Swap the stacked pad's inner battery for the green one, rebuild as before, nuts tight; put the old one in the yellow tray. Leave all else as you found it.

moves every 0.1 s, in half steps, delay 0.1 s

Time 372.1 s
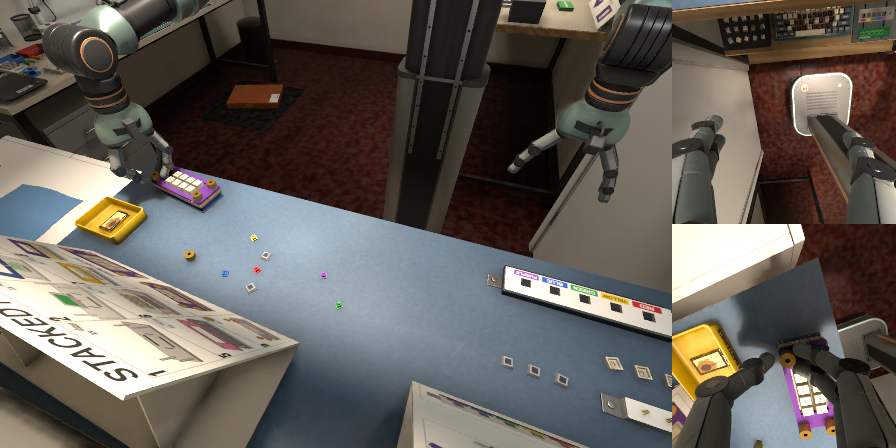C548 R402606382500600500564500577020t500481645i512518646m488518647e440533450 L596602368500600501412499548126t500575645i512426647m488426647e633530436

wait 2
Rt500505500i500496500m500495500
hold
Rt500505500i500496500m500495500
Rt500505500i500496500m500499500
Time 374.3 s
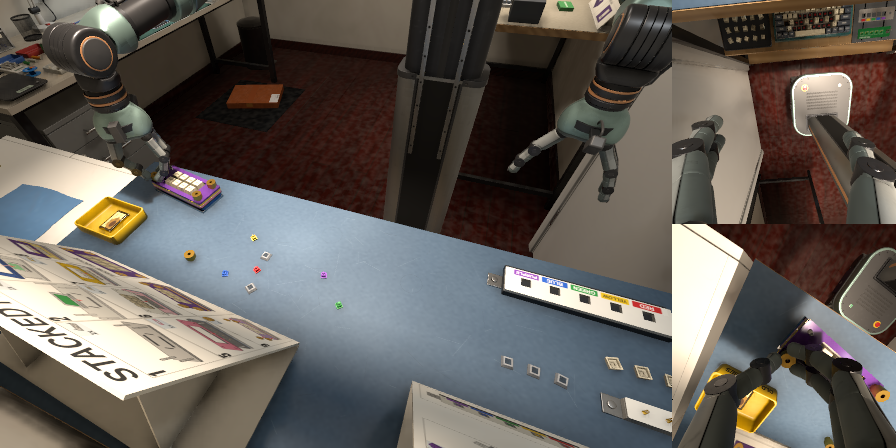C548 R402606382500600500599500513006t500489645i512511646m488513647e440533450 L596602368500600501412499548126t500575645i512426647m488426647e633530436

R503498504500610500500
R502498502500610500500
R502498502500608500500
R502498502500608500500
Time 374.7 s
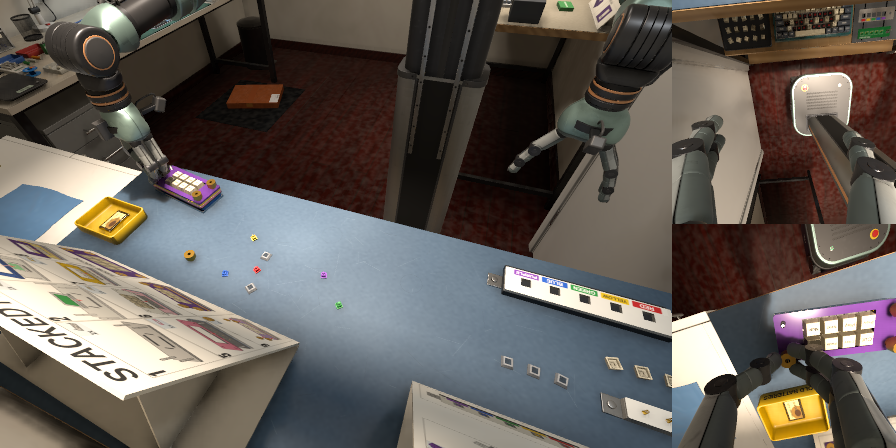C548 R402606383500600500576500435006t500489645i512511646m488513647e440532451 L596602368500600501412499548126t500575645i512426647m488426647e633530436

R504498501500608500500
R504498501500608500500
R504498499500610500500
R504498499500608500500
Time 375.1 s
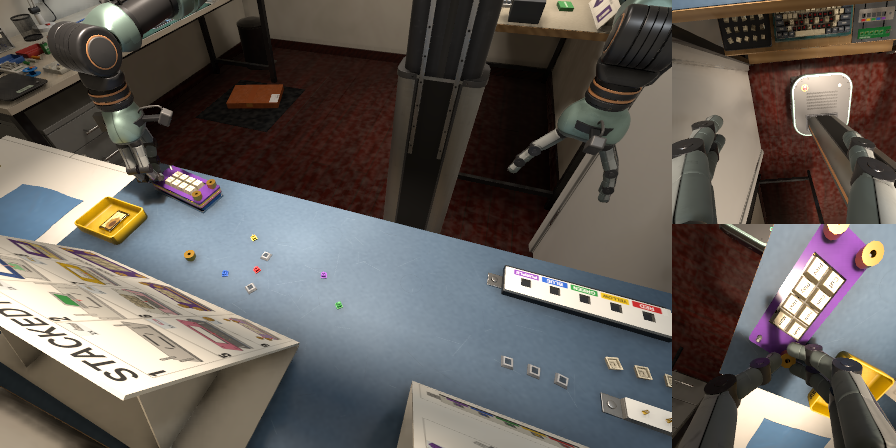C548 R403606383500600500504500400006t500489645i512511646m488513647e440532452 L596602368500600501412499548126t500575645i512426647m488426647e633530436

R502498500500610500500
R502498500500612498500
R502498500500610498500
R502498498500610500500
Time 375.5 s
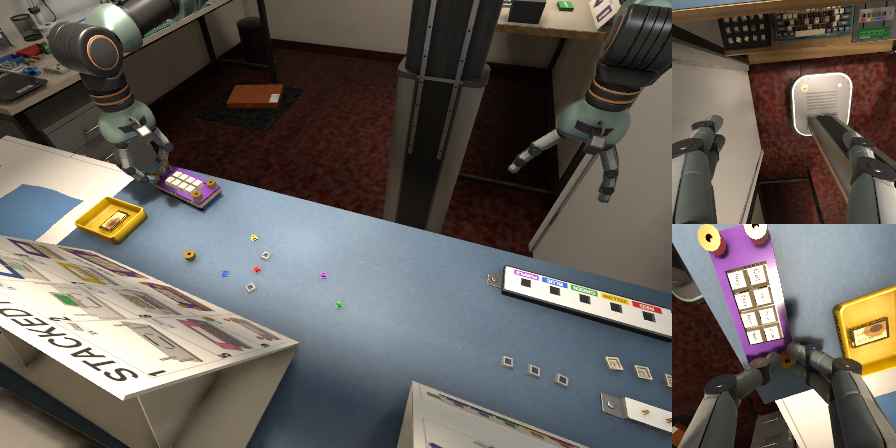C548 R404606383500600499429500430006t500489645i512511646m488512647e440532452 L596603368500600501412499548126t500575645i512426647m488426647e633530436

R502498498502610500500
R502498498500610500500
R500498498500608500500
R500498498500610500500
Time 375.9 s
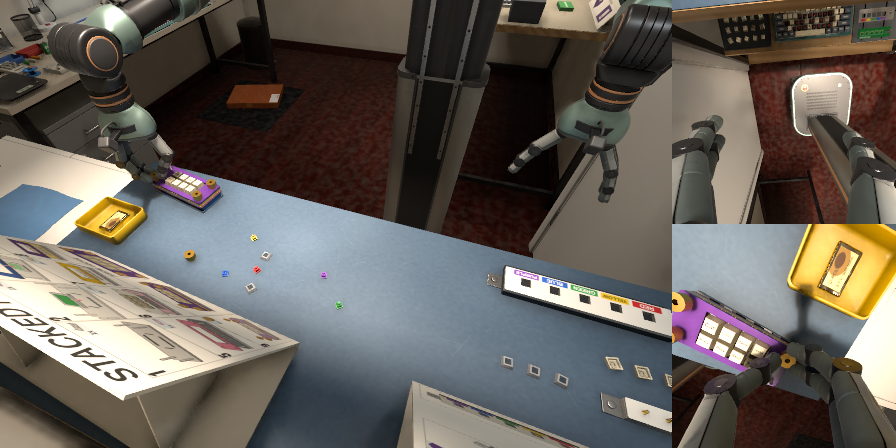C548 R404606382500600500400500504006t500489645i512511646m488512647e440533451 L596602368500600501412499548126t500575645i512426647m488426647e633530436

R500498498500610500500
R498498500500610500500
R498498500500612500500
R498498500500610500500
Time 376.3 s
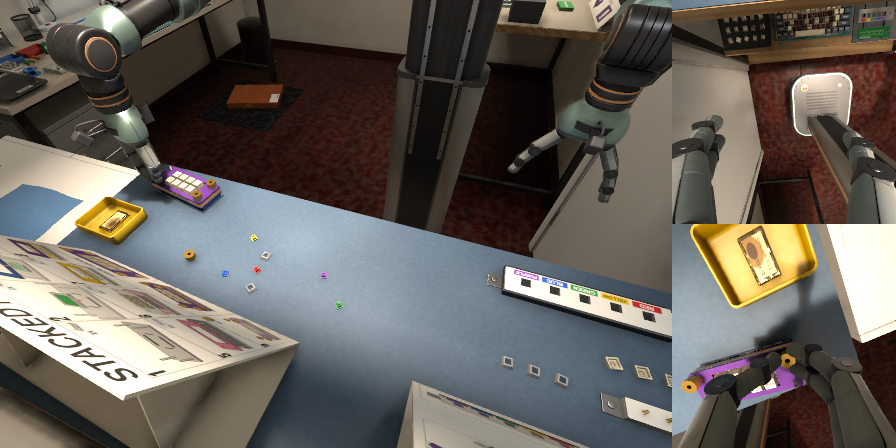C548 R403606382500600500436500577006t500489645i512511646m488513647e440533450 L596602368500600501412499548126t500575645i512426647m488426647e633530436

R498498500500608500500
R498498500500610500500
R502498502500500500500
R504498501i500494498m500485494
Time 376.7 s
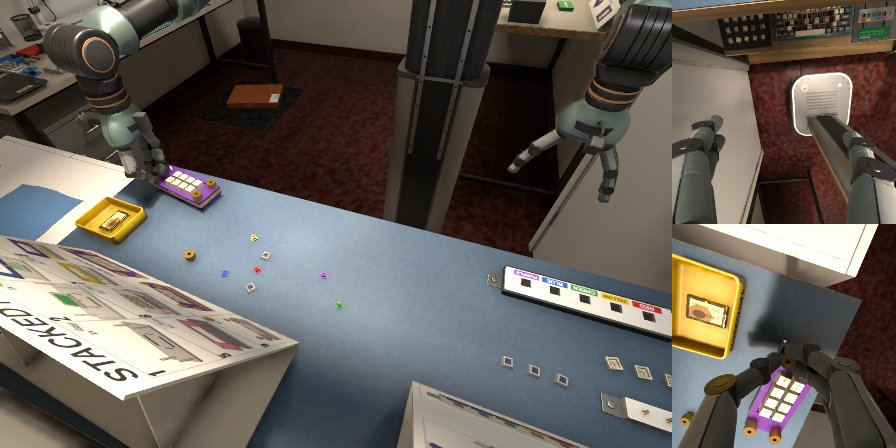C548 R402606381500600500502500600005t500489645i512508645m488514647e440533450 L596602368500600501412499548126t500575645i512426647m488426647e633530436

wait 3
Rt500513494m500486494
Rt500506498i500497499m500493498
Rt500499500i500501500m500500501
Rt500498500i500502500m500502500
Rt500497500i500503500m500503500
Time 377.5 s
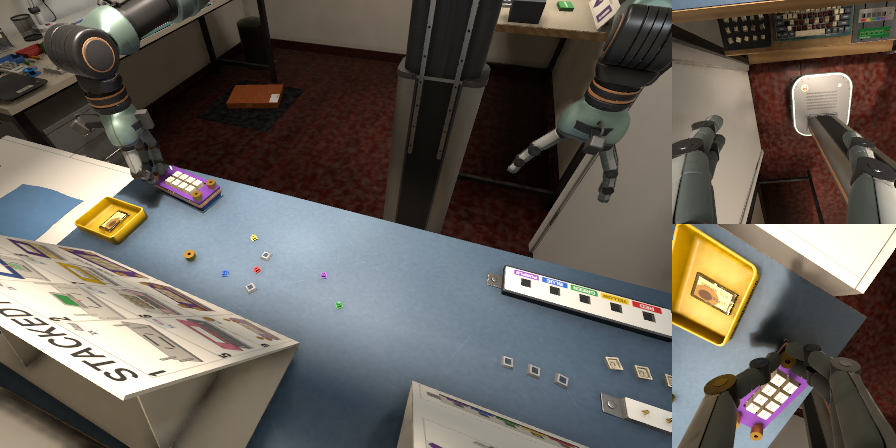C548 R403606381500600500482500598008t500487645i512511646m488515648e440533450 L596602368500600501412499548126t500575645i512426647m488426647e633530436

Rt500497499i500504500m500504499
Rt500497500i500504500
Ri500504500
Ri500503500
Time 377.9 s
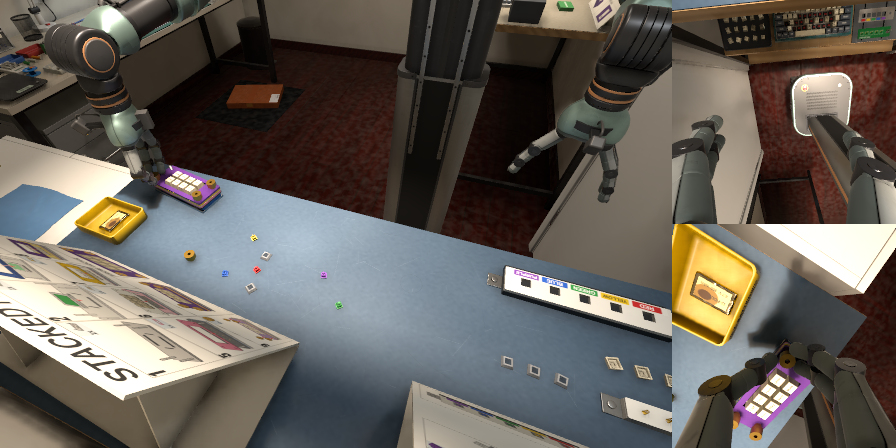C548 R403607382500600500482500598015t500484645i512514646m488518647e440533450 L596602368500600501412499548126t500575645i512426647m488426647e633530436

Ri500501500
Rt500499500i500501500
Rt500498500m500499500
Ri500501501
Rt500498500i500501501
R502490500
R502476500
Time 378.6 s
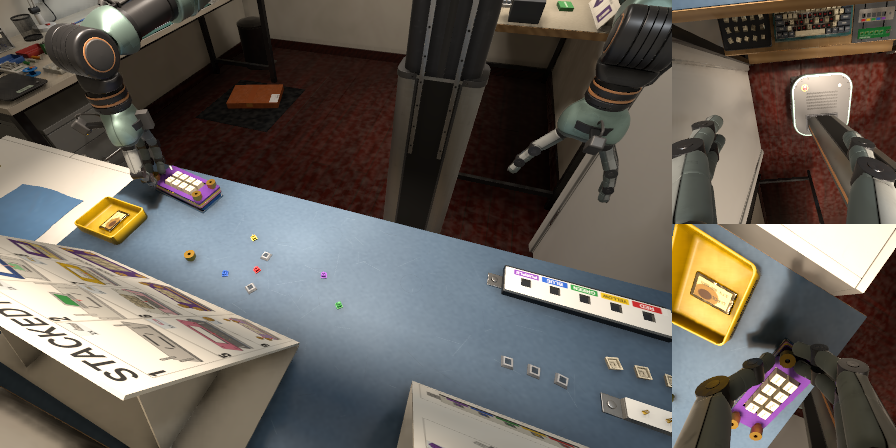C548 R403606381500600500482500598019t500481645i512517647m488518647e440533450 L596602368500600501412499548126t500575645i512426647m488426647e633530436

R504468497500488500500
R510468488500468500500
R516476477500440500500
R521488468500416500500
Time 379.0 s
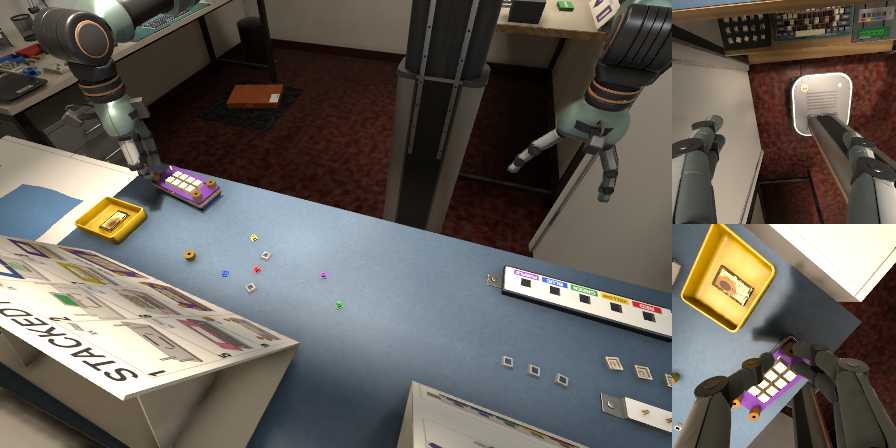C548 R404600380500600500466500594020t500481645i512518647m488518647e439532451 L596602368500600501412499548126t500575645i512426647m488426647e633530436

R526494463500400500500
R526498461500396502500
R526498461500396502500
R526498463500396500500
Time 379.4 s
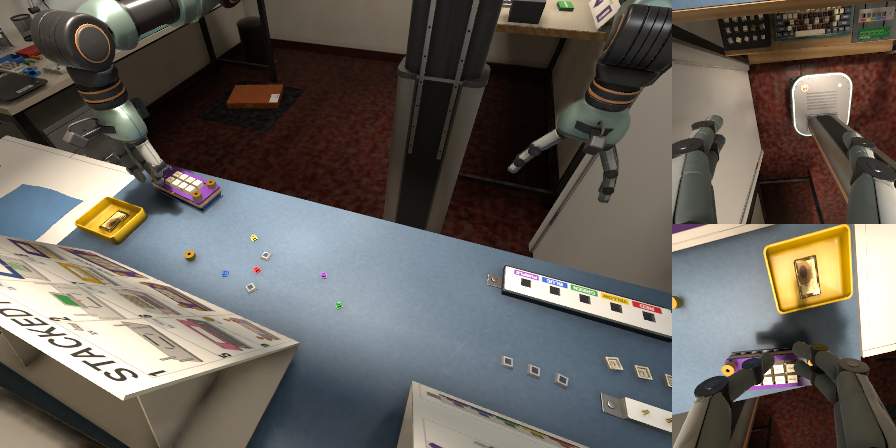C548 R409600371500600500411500546020t500481645i512518647m488518647e443536444 L596602368500600501412499548126t500575645i512426647m488426647e633530436

R526498463500396500500
R524498463500396500500
R524498463500396500500
R526498461500396500500
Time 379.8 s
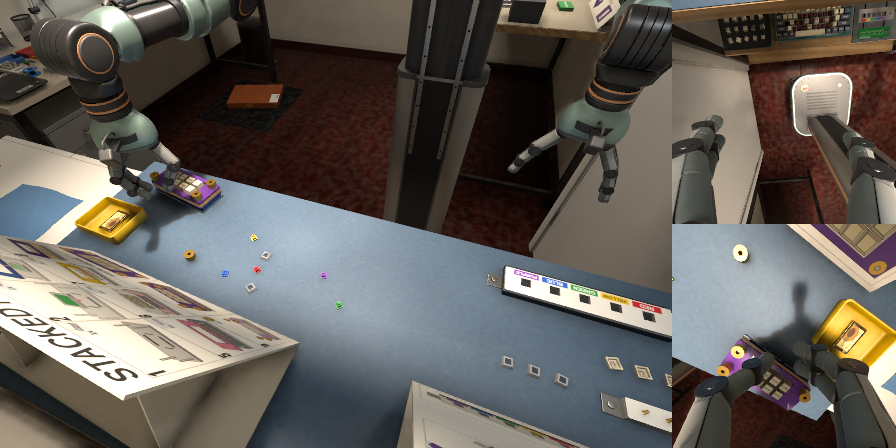C548 R414600363500600500405500469020t500481645i512518647m488518647e448540436 L596602368500600501412499548126t500575645i512426647m488426647e633530436

R526498463500396500500
R524498465500396500500
R526498463498394500500
R526498463500396500500
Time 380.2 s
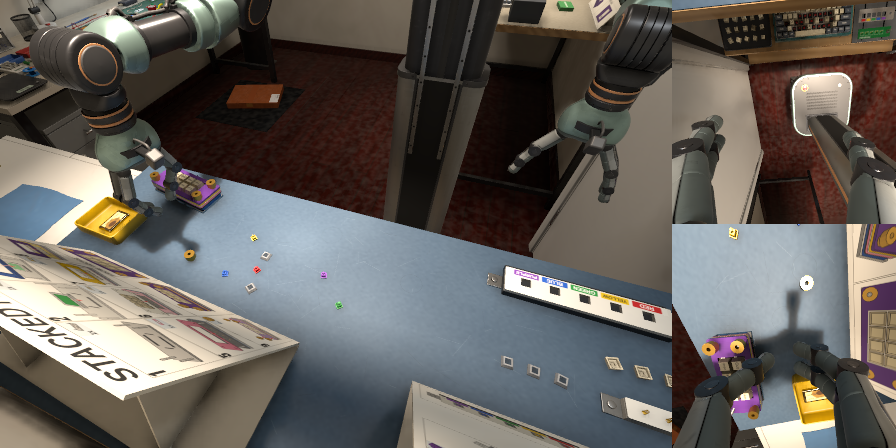C548 R420600354500600500455500411020t500481645i512518647m488518647e453542427 L596603368500600501412499548126t500575645i512426647m488426647e633530436

R526496463500396502500
R524498463500398502500
R526498463500396500500
R526498463500396500500
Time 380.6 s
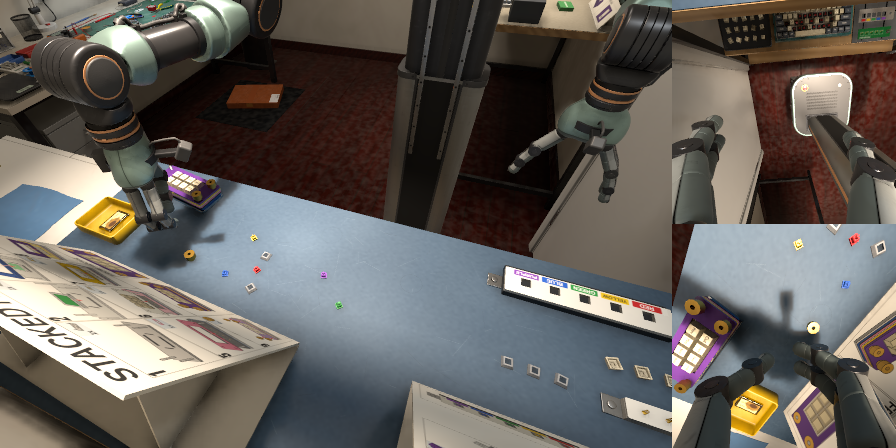C548 R425600346500600500531500405020t500481645i512518647m488518647e459542419 L596603368500600501412499548126t500575645i512426647m488426647e633530436

R522500466500400500500
R519500470500410500500
R517508479498430500500
R510518488498462500500
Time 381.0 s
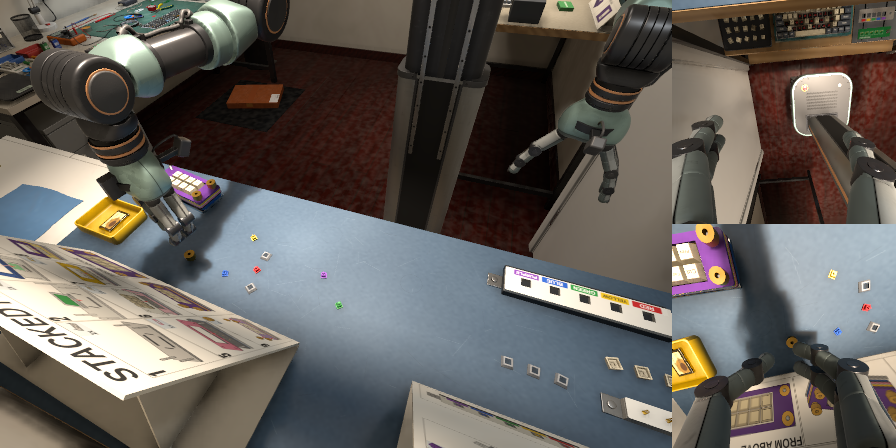C548 R430600338500600500585500448020t500481645i512518647m488518647e463542411 L596603368500600501412499548126t500575645i512426647m488426647e633530436

R505526495500484500500
R502530498500494500500
R500524502
R500510502
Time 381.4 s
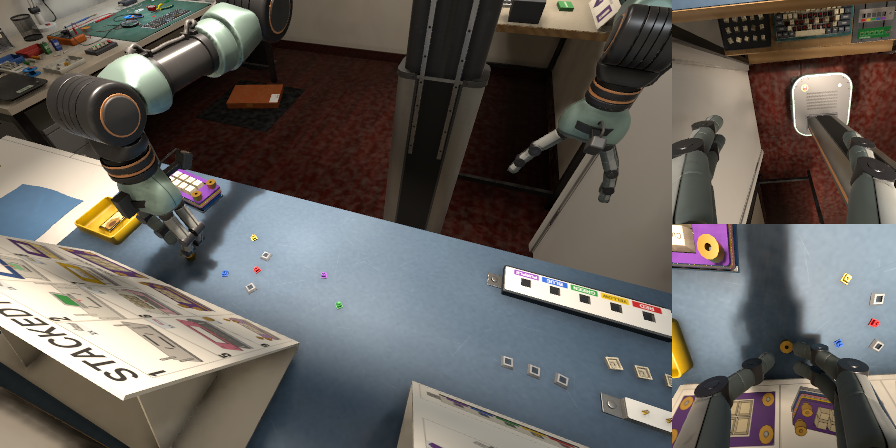C548 R431606337500600500591500459020t500481645i512518647m488518647e464541409 L596603368500600501412499548126t500575645i512426647m488426647e633530436

hold
hold
hold
hold
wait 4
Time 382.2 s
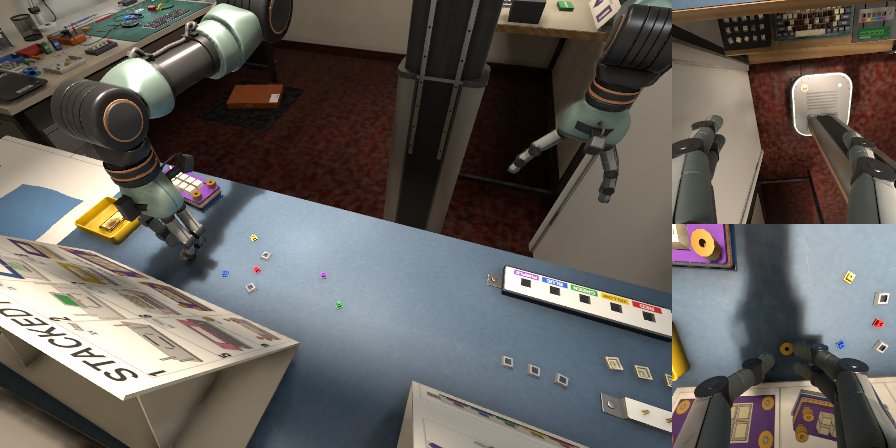C548 R431607337500600500591500459020t500481645i512518647m488518647e465541409 L596603368500600501412499548126t500575645i512426647m488426647e633530436

R501512504
R501528504
R503530504
R502520502
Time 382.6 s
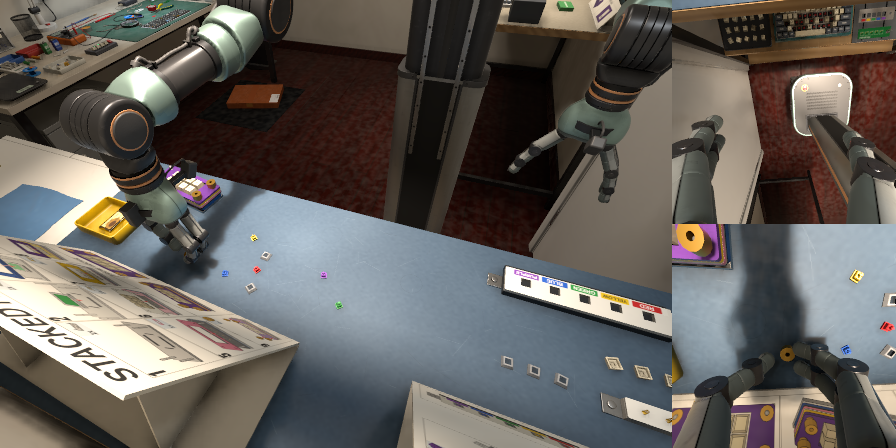C548 R431611337500600500591500459020t500481645i512518647m488518647e465541408 L596603368500600501412499548126t500575645i512426647m488426647e633530436

R500510502
hold
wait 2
Rt500504500i500495500m500495500
hold
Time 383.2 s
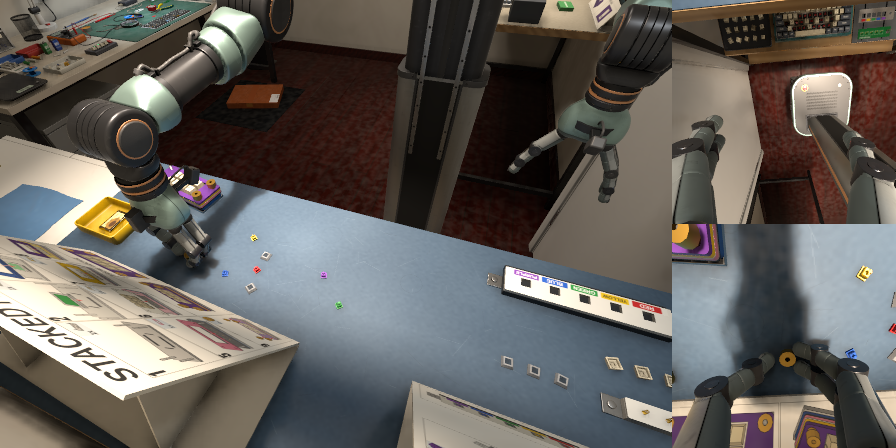C548 R431613337500600500591500459020t500481645i512518647m488518647e465541408 L596603368500600501412499548126t500575645i512426647m488426647e633530436

Rt500504500i500495500m500495500
Rt500504501i500494500m500494500
Rt500504501i500495500m500495500
Rt500499500i500494500m500494500
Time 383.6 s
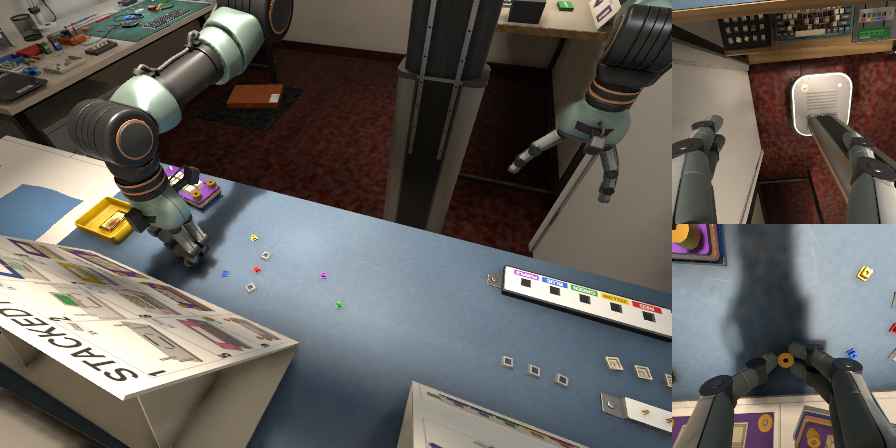C548 R431613337500600500591500459011t500485645i512513647m488513647e465541408 L596603368500600501412499548126t500575645i512426647m488426647e633530436

Rt500504498i500497498m500497498
Rt500510496i500493497m500494497
Rt500517493i500491495m500491495
Rt500516492i500489495m500490495
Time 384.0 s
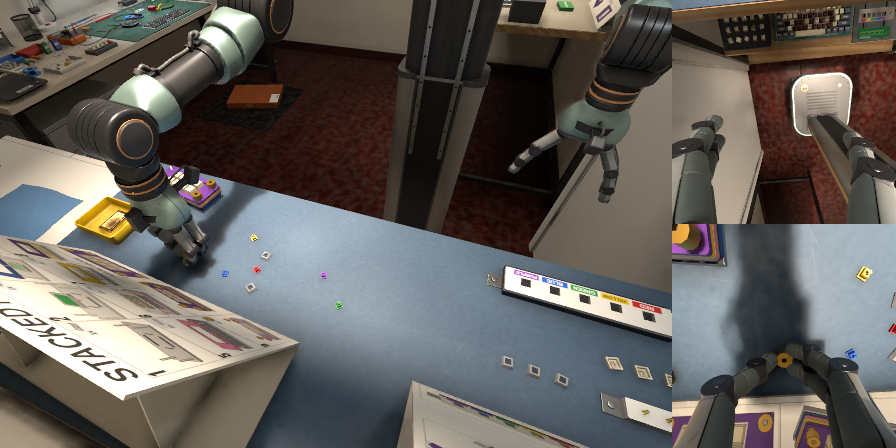C548 R431613337500600500591500459008t500485646i512510647m488510647e465541408 L596603368500600501412499548126t500575645i512426647m488426647e633530436

Rt500515493i500488495m500488495
hold
hold
R500478502
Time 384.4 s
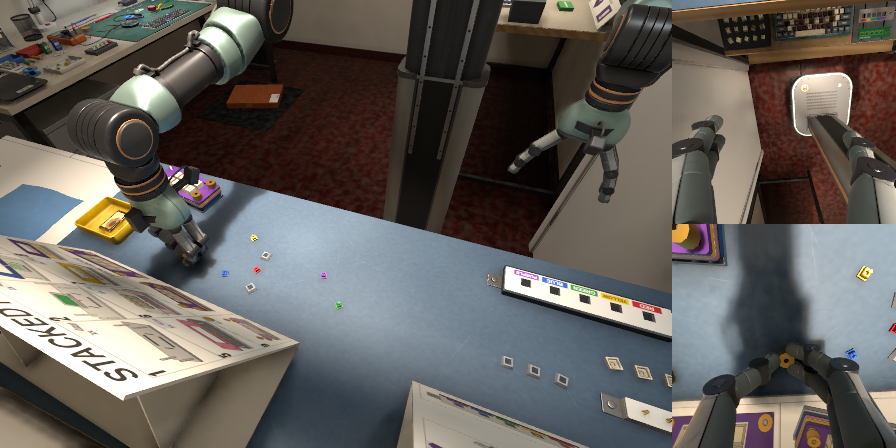C548 R431613337500600500591500459005t500488645i512510647m488510646e465541408 L596603368500600501412499548126t500575645i512426647m488426647e633530436

R500458502
R500448502
R501446504500498500500
R498452511500492500500
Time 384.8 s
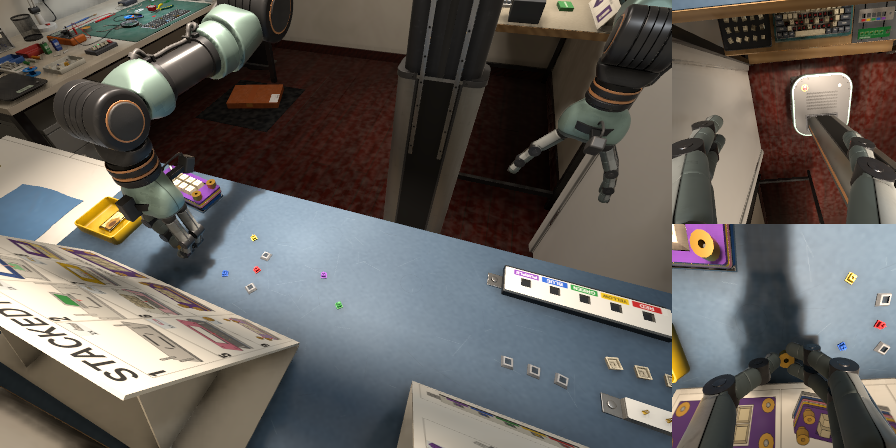C548 R431606337500600500591500459005t500488645i512510647m488510646e465542409 L596603368500600501412499548126t500575645i512426647m488426647e633530436

R492466524500482500500
R480480548500468500500
R469492568500452500500
R461498590500436500500
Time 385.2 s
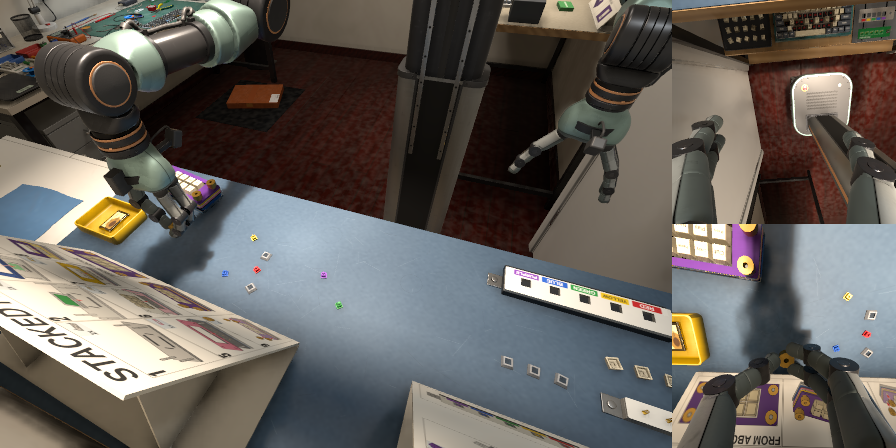C548 R429599343500600500596500472005t500488645i512510647m488510646e462543415 L596603367500600501412499548126t500575645i512426647m488426647e633530436

R455500603500426500500
R452500610500422500500
R452498610502422500500
R454498606500424500500
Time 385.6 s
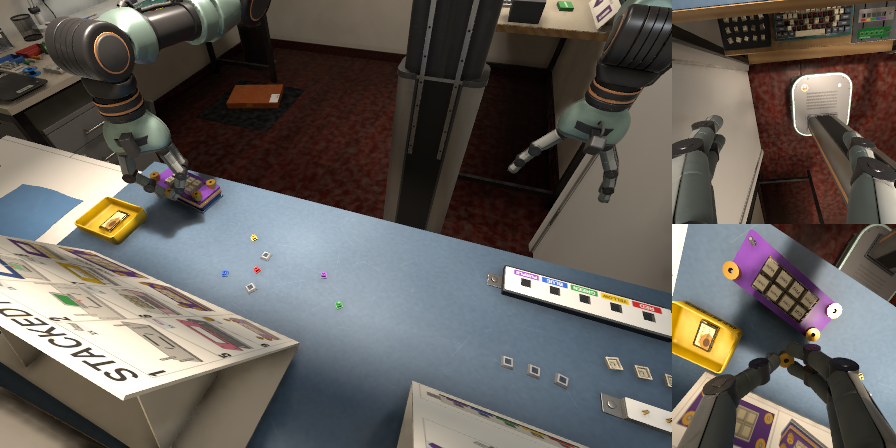C548 R419599364500600500597501525005t500488645i512510647m488510646e451541438 L596602368500600501412499548126t500575645i512426647m488426647e634530436

R457498601500426500500
R467498579500440500500
R476502557500456500500
R486514535502474500500
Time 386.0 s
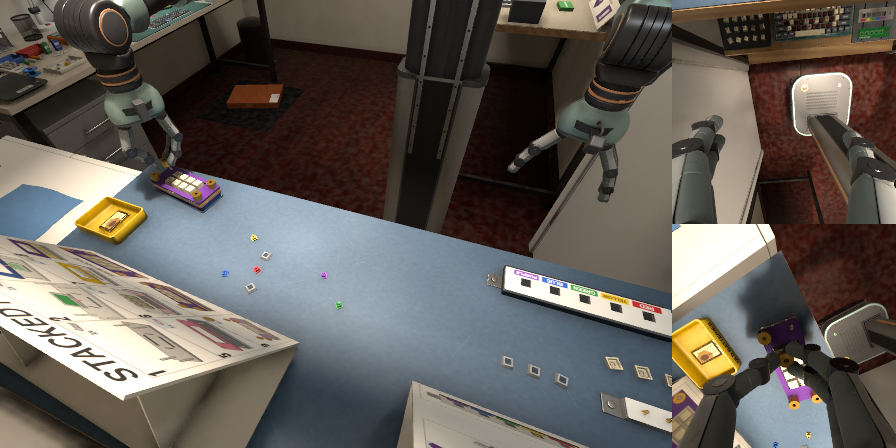C548 R409599385500600499571501571005t500488645i512510647m488510646e438529459 L596602368500600501412499548126t500575645i512426647m488426647e634530436

R495522515502490500500
R501516504
hold
hold
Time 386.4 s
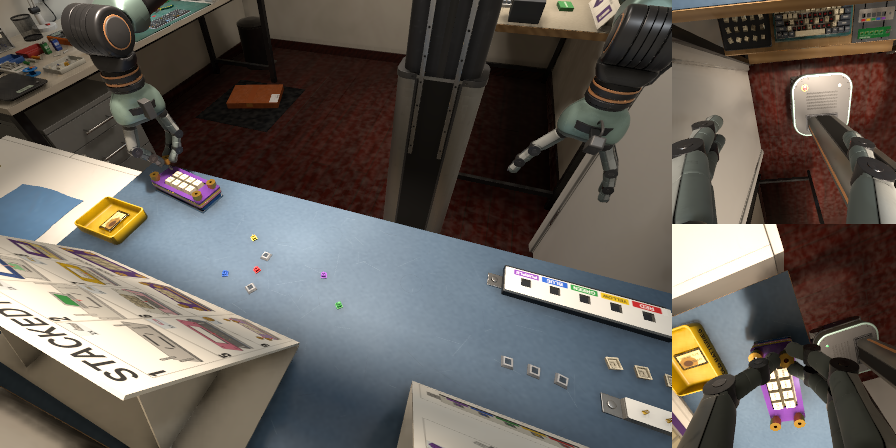C548 R407602390500600500561500579005t500488645i512510647m488510646e437527462 L596602368500600501412499548126t500575645i512426647m488426647e633530436

hold
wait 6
R502500502
R504502501
R504502501
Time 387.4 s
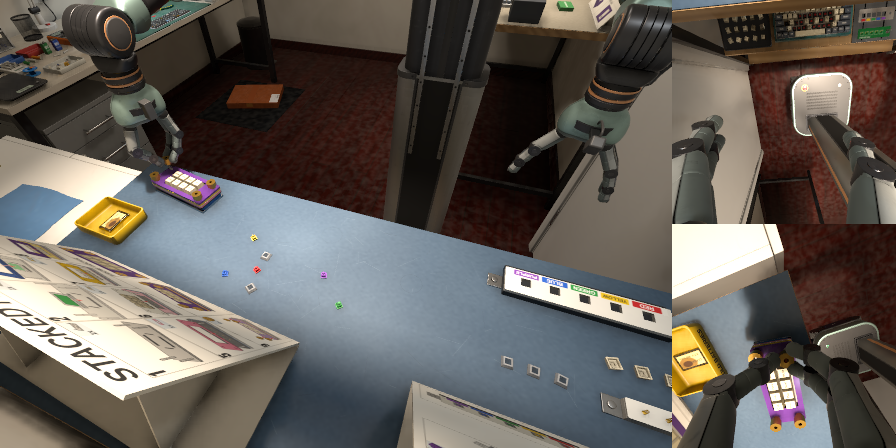C548 R407603390500600500562500579005t500488645i512510647m488510646e437527462 L596602368500600501412499548126t500575645i512426647m488426647e633530436

R502502500
R502504500
R502504500
R500504502
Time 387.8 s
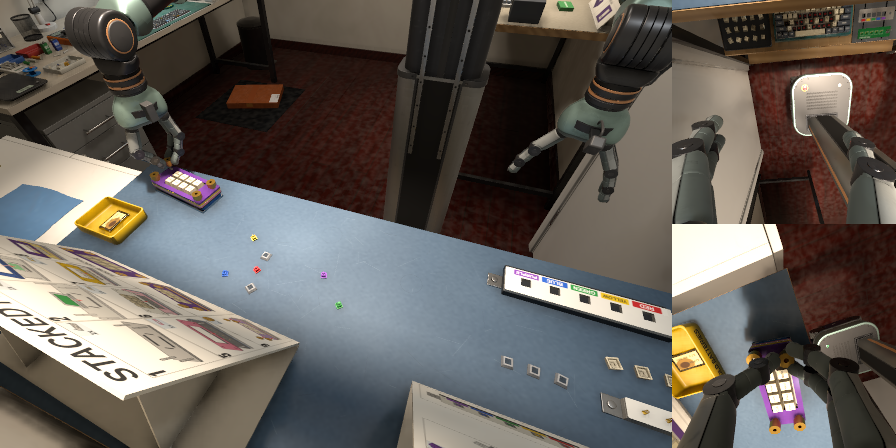C548 R408604390500600500562500579005t500488645i512510647m488510646e438528461 L596602368500600501412499548126t500575645i512426647m488426647e633530436

R500506502
R502506500t500513494i500487494
R502504500
hold
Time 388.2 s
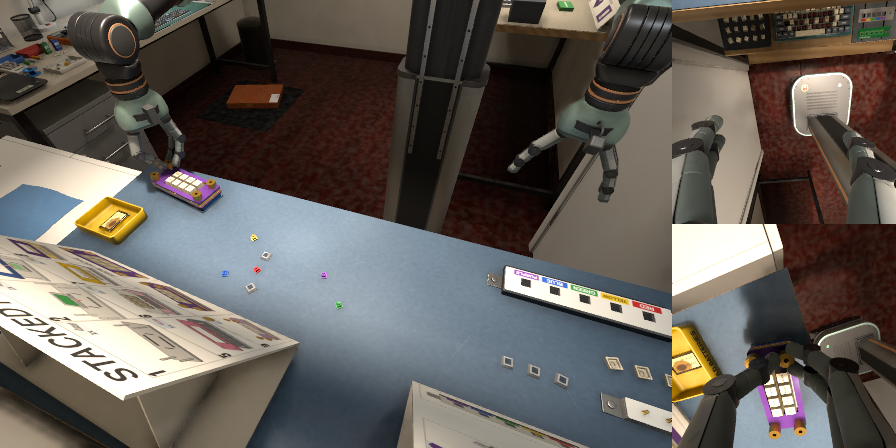C548 R407605390500600500562500579005t500488645i512510647m488510646e439528461 L596602368500600501412499548126t500575645i512426647m488426647e633530436

R502502502
hold
R502498500
hold
hold
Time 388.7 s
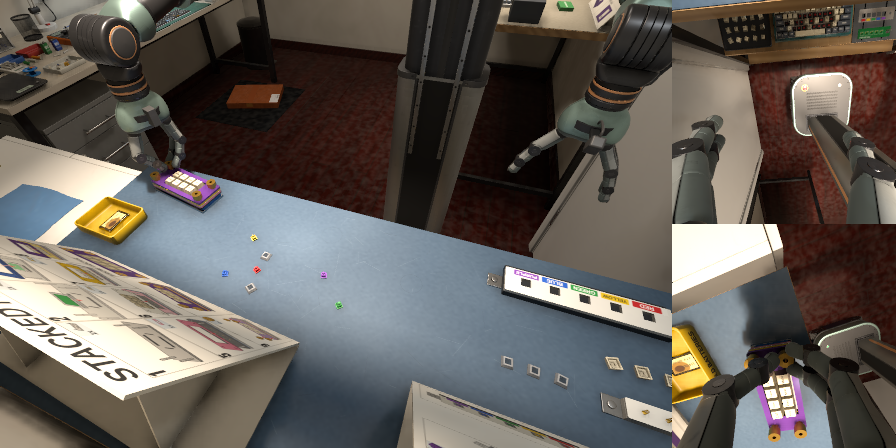C548 R407606390500600500562500579005t500487645i512510646m488510646e439529461 L596602368500600501412499548126t500575645i512426647m488426647e633530436

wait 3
R502500498
hold
R502498500
hold
hold
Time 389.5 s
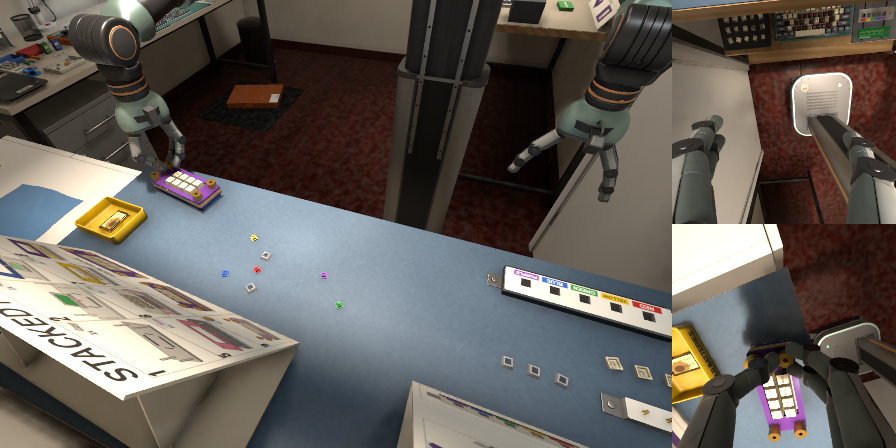C548 R407606390500600500562500579005t500487645i512510646m488510646e439529460 L596602368500600501412499548126t500575645i512426647m488426647e633530436

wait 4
R502500498498498500500
R504500497498506500500
R502498498500548500500
R502500498500592500500
